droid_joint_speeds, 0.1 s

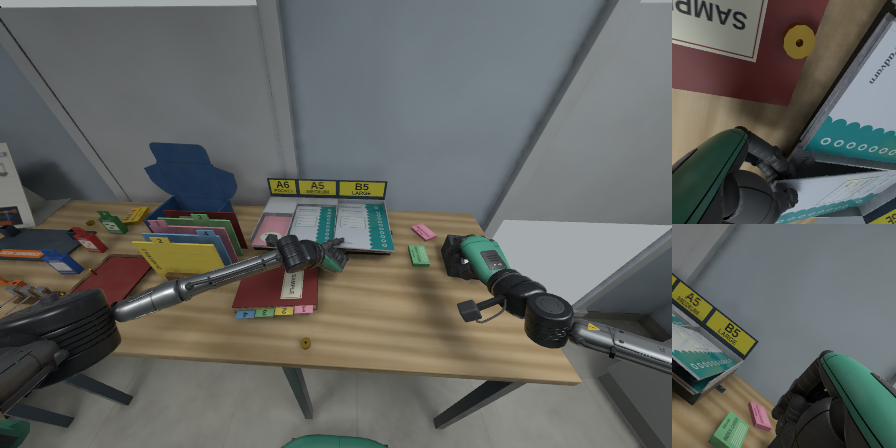R joints 32 83 -64 129 -33 -38 107, 480 -249 997, 63 10 -77, 76 13 64, 0, tips 21 44 80, 17 48 125, 6 44 75, -10 40 66, -22 39 60. L joints 51 36 -74 96 35 -39 -140, 574 15 932, 84 -54 -8, 14 8 99, 0, tips 15 -41 124, 25 -54 125, 6 -56 125, -10 -43 56, -22 -42 51. Torso joints 339. Base. Head 3 38. Camera 105 5 1405, 76 4 -65, 5 -100 0

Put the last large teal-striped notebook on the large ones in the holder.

[0.00, -0.01, 0.00, 0.00, 0.01, 0.00, -0.02, 1.00, 0.000, 0.000, 0.000, 0.000, 0.000, 0.000, 0.000, 0.000, 0.000, 0.000, 0.000, 0.000, 0.000, 0.000, 0.000, -0.11, -0.18, 0.03, -0.08, -0.42, -0.32, 0.35, 1.00, 0.000, 0.000, 0.000, 0.000, 0.000, 0.000, 0.000, 0.000, 0.000, 0.000, 0.000, 0.000, 0.000, 0.000, 0.000, 0.000, 0.000, 0.000, 0.00, 0.00, 0.00]
